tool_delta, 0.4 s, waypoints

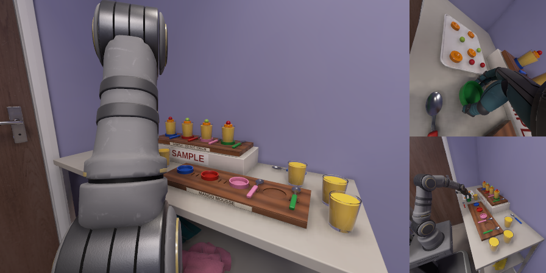R -210 252 657, 0 100 0, -24 0 97, 51, tips 13 8 105, 20 72 105, 6 72 105. Base. Camera 283, 0 21 98, 100 0 0

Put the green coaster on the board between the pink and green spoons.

R469434440501500513486t500504500i499498500m500495500 B500500500
